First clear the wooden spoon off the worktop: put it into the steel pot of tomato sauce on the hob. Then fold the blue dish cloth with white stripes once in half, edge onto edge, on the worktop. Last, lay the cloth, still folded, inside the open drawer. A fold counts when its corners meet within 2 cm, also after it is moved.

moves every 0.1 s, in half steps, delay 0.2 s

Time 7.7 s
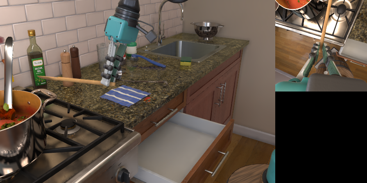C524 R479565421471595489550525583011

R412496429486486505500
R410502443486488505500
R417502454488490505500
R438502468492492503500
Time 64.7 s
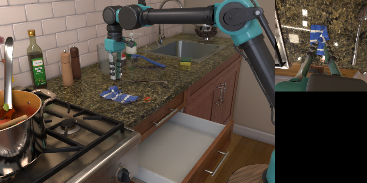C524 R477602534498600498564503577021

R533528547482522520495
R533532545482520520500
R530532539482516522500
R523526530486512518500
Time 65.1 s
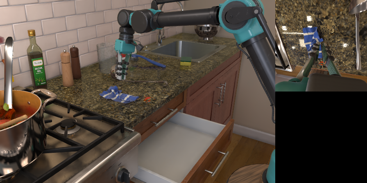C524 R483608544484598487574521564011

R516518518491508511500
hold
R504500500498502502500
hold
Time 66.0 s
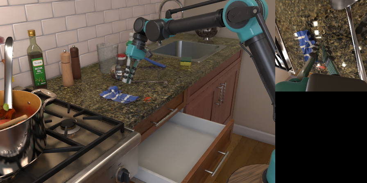C524 R488615551469593478576538553011

hold
hold
hold
R500496498498506496503
R500498498493512491507
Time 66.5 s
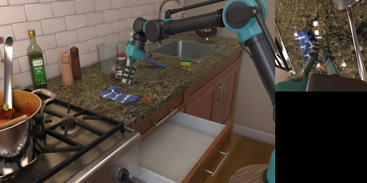C524 R488615551469593478576538553011

R498500498487520487500
R498500498484524486511
R498500498484526484500
R498500498484526482503
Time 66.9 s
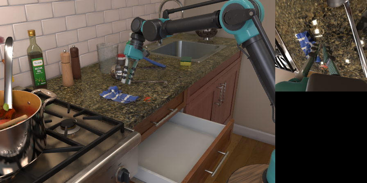C524 R487615551473593475584535541020

R498502498484526482500
R498502498484528484504
R498500498484528484500
R498500498484526484504
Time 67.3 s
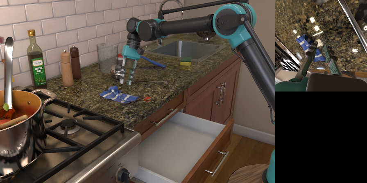C524 R486616551480593469594527520027

R498500498484526484500
R498500498482526484504
R498500500482526484500
R498500498484526484503
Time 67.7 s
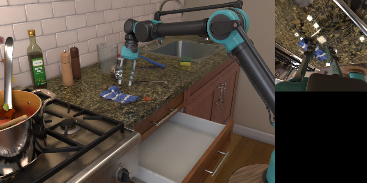C524 R486617550484591461599516498035

R497502494484528486500
R497506492485530490500
R495510490485530496500
R495510486488530499500
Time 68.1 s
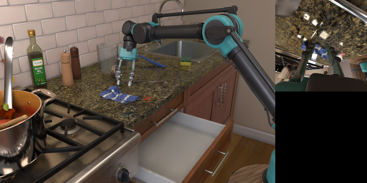C524 R485618550485587453597503476040

R492510481490528501500
R490510477492524503500
R489506475494516503500
R489500475
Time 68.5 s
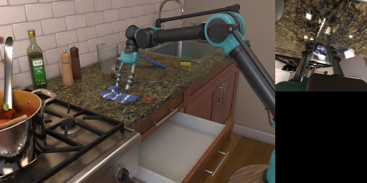C524 R483620548477583450591500458040

R490498479
R490498483
R495498488
hold
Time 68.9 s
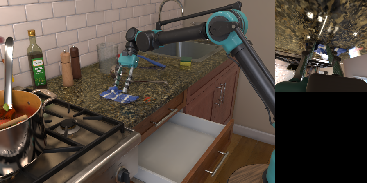C524 R480622543473582450587500452040

hold
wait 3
R504496500
hold
hold
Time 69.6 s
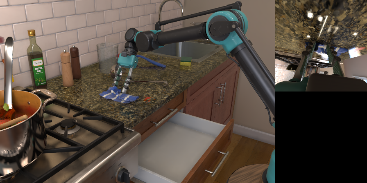C524 R480622542473582450588500452040

hold
R500496498500500500481
R500496498500500500460
R500496496
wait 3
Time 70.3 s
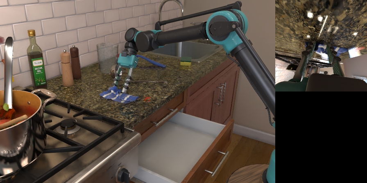C524 R480622541473582450588499452038

hold
hold
hold
hold
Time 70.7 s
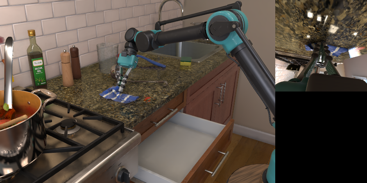C524 R480622541473582450588499452002

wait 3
R500492498504506496500
R496486496507514491500
R493480495511520487500
R493478495512522485500
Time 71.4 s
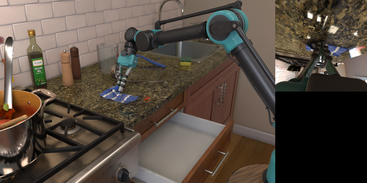C524 R479621541473583452586498449002

R491478495514524482500
R489480493514524482500
R489482491512524483500
R489484491512526485500
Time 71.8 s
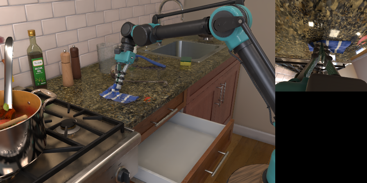C524 R477617541477590464576494435001

R487486491514526484500
R487486491514526484500
R487488491512526485500
R487488491512526485500
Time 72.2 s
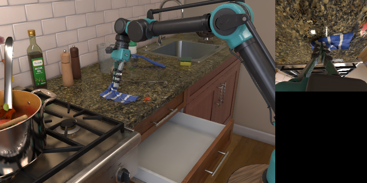C524 R474615539483596476562492422001

R485488490514524484500
R485488490514524484500
R487492489516524484500
R487494489517524486500
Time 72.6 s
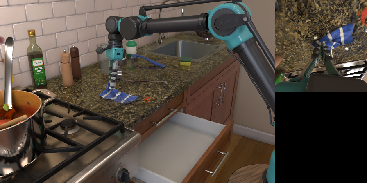C524 R471613537491599488545494411001

R485496488519524486500
R485498488521522486500
R485498490521522486500
R485498490519520488500
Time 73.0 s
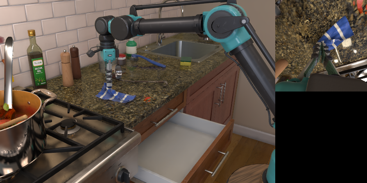C524 R467612535501600502528501404001

R487498489517518488500
R491496491513514491500
R495496494508508495500
hold
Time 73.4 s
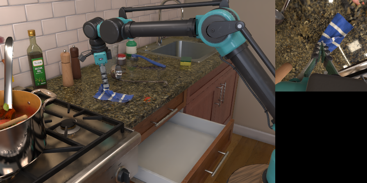C524 R464613534511599513516511402001

hold
R500498496506504495500
R495500492513506491500
R489502487519508488500
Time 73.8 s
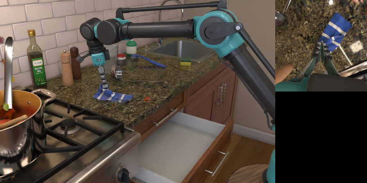C524 R463613533514598516513514402001

R488502485521508488500
R486504485521510486500
R487504487521510486500
R487506487520508484500
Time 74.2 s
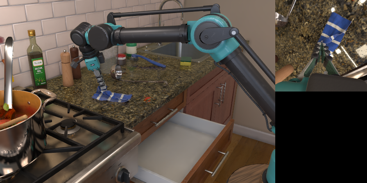C524 R461614530524593528509526404001

R489506487522508484500
R488510485522506484500
R489510487523506486500
R491510489519506488500
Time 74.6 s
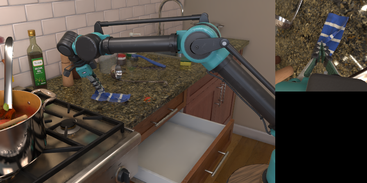C524 R457616528536584540507540409001

R493508491515504488500
R497502494509502493500
hold
R502496500
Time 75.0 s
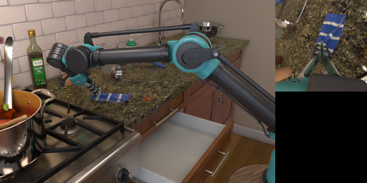C524 R455619526545575548508551414001

hold
hold
R497498494
R491498489502500500500
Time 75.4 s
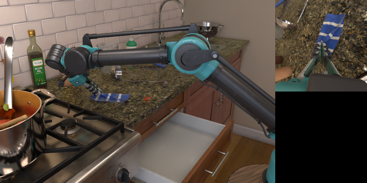C524 R455619526546574549508551414001

R486500483502500498500
R484502482502500498500
R484504484
R489504487
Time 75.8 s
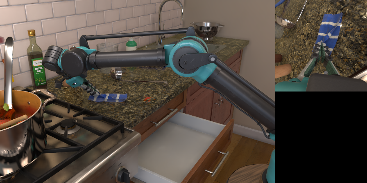C524 R452619523546574549509552415001

R497500492
hold
hold
hold
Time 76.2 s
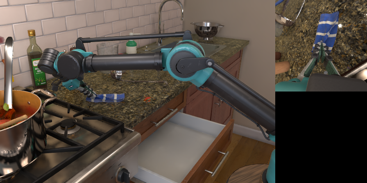C524 R450620521547573550509552415001

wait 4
R502494504500500500516
R503494506
R503492508
R501490508
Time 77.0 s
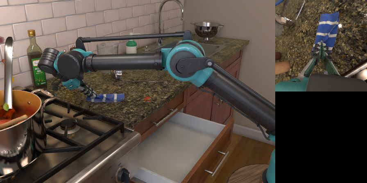C524 R450620521547573550509552415001

hold
R500494498
R493490491
R486484483498498500503
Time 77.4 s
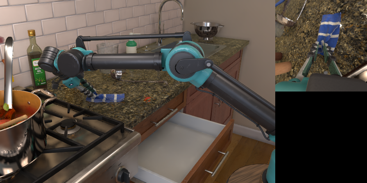C524 R450619523547573549509552415018

R485472475492492501500
R487462471484486502508
R496462480478482504500
R507468493474478505509
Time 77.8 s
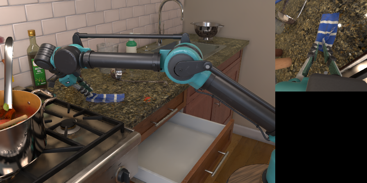C524 R446615519545575548512548413018

R514472503472476505500
R517474504474474503503
R519476506476472503500
R521478508476472505500
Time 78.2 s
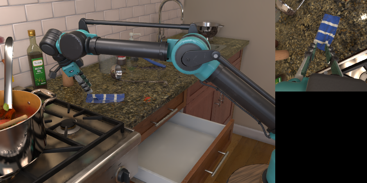C524 R447609518535585539526532409031

R521480512476472505500
R522484514478470504500
R522486518482470504500
R522488520484468504503
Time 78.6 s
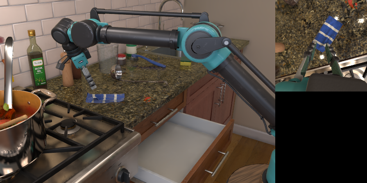C524 R451606519525592531544517412032

R522490520484468504500
R524490520485468506500
R524490520485468506500
R522492522485466506500
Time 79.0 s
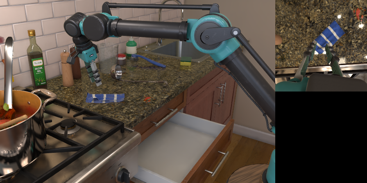C524 R455604524516596524564508423035

R522492522484466504500
R524490522484468504500
R524490520484468504500
R524490520485468506500
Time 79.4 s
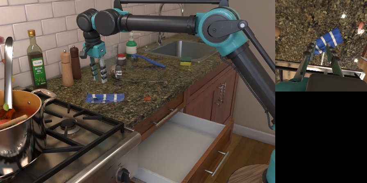C524 R460603528508598516581503441035

R524492522486468505500
R522492522486468503500
R520492518488472503500
R515492512490480503500
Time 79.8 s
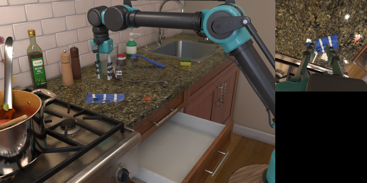C524 R465602533502600506592500462035

R511494507494488501500
R504496502498496500500
hold
hold
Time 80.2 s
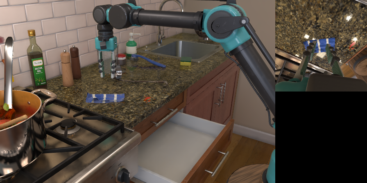C524 R467601535500600500597500474035

R499504492500496500500
R492510483500492500500
R482522466500484500500
R473532453500476502500
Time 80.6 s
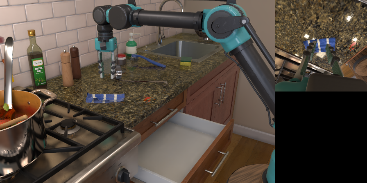C524 R466602534500600500597500476035

R468540445500472502500
R468542445500472502500
R473542451500478500500
R480538460500484500500
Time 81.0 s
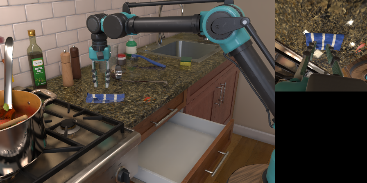C524 R460610524499600500600501493035

R487534475
R495528486
R499522494
R502514498
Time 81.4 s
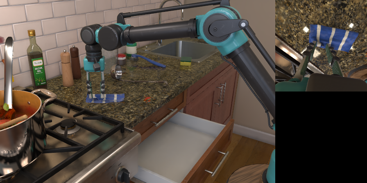C524 R455619517499600500600501503035

R502506500
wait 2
R502498500500500500509
R500498500500500500517
R496500498
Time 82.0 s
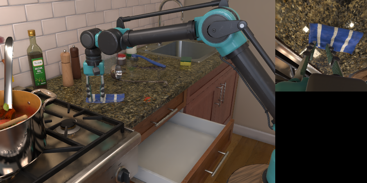C524 R455622517499600500600501503035

R494500499500500502526
R492500499
R492500499500500500517
R492500499
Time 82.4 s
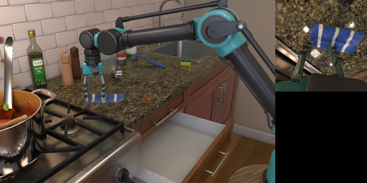C524 R454622517499600500600501503053

R492500499
R494498499
R496500498
hold
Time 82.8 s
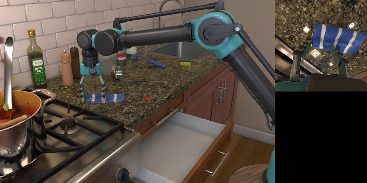C524 R452623517500600500600500503070

R500498500
hold
hold
hold
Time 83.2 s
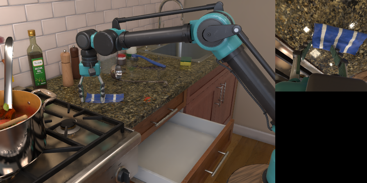C524 R451623517500600500600500503070

R502488500500500502497
R504478504500500500485
R510468517
R516468533500498500466
R521476544
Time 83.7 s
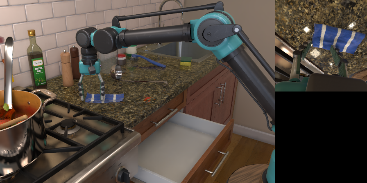C524 R451620517500600500600500503070

R521486550500498500460
R519496546
R516502541500498500500
R513512525
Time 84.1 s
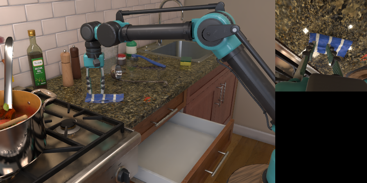C524 R455617527500600500600500504031

R507520513
R504520504
R502516500
hold
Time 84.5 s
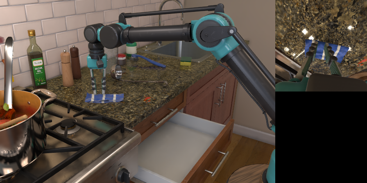C524 R457621532500600499600500505024

R502500498
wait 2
R502498498500500500515
R502500498500500500530
hold
R502498500500500500540
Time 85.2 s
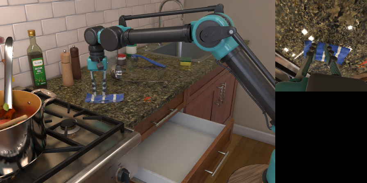C524 R457622532500600500600500505024

R502500498500500500540
R502500498500500500540
R502500498500500500540
R502500502500500500530
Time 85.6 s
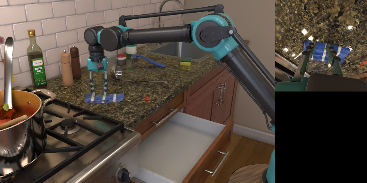C524 R457622532500600500600500505046

R502502500
R504502498
R502502498
R502500502
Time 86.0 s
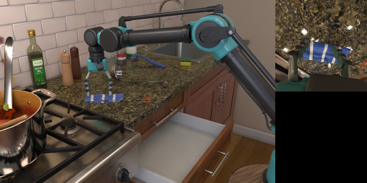C524 R457624532500600500600500505083

R502500500
hold
hold
R504490498500500500497
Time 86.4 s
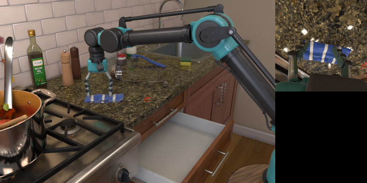C524 R457624532500600500600500505084

R506478499500500500490
R514460501
R526444501500500500476
R544436501
R557440502500500500478
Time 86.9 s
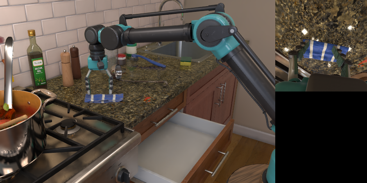C524 R458620532500600500600500505079

R561444502
R554450500500500500488
R540464500
R524478499
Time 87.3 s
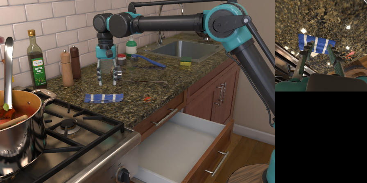C524 R468608532500600499600500505046

R512488501
hold
hold
hold
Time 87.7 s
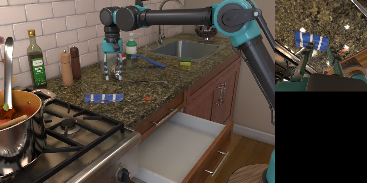C524 R474603532500600499600500505042

R501506492
R502516482
R505530469
R506544459
R504550461
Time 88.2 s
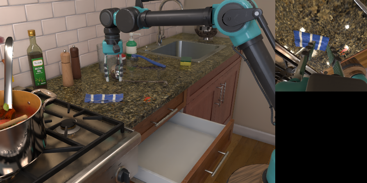C524 R474605531500600499600500505042

R503548472500498500500
R503540486
R503534492
R502526498
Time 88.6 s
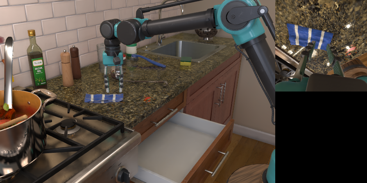C524 R475616523500600500600500506042

R502518498
R502508500
hold
hold
